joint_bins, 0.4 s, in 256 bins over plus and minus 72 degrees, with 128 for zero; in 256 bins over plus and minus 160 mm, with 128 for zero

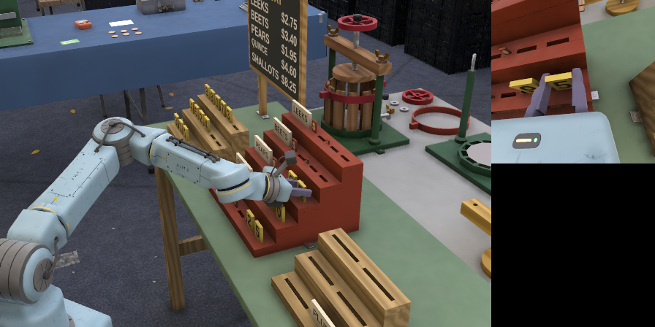R joints -13 76 -88 111 -14 -67 -67, 587 -390 138, 71 -61 -35, -65 -76 0, 33. Torso joints 433. Base. Camera -555 -861 893, 77 42 -48, 47 -88 -3

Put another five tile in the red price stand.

128 128 128 128 128 128 128 171 128 128 128 128
